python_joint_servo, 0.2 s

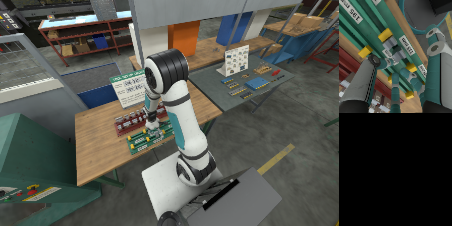R joints -6 27 129 0 23 -84, 451 41 92, 0 0 -100, 1 100 0, 23, tips 0 -21 146, 95 -31 142, 11 16 145, -11 16 145, -94 -31 142. Torso joints 806. Camera 6 150 877, 54 -30 -79, -49 -87 0
arm.servo_j([-0.101, 0.479, 2.258, 0.005, 0.401, -1.464])
arm.gripper.move(0.023)
arm.move_thumb(0.000, -0.021, 0.146)
arm.move_index(0.095, -0.031, 0.142)
arm.move_middle(0.011, 0.016, 0.145)
arm.move_ring(-0.011, 0.016, 0.145)
arm.move_little(-0.094, -0.031, 0.142)
torso.move(0.806)

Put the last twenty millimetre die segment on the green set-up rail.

arm.servo_j([-0.120, 0.539, 2.114, 0.005, 0.488, -1.446])
arm.gripper.move(0.014)
arm.move_thumb(0.000, -0.012, 0.142)
arm.move_index(0.109, -0.035, 0.133)
arm.move_middle(0.008, 0.011, 0.143)
arm.move_ring(-0.008, 0.011, 0.143)
arm.move_little(-0.108, -0.036, 0.133)
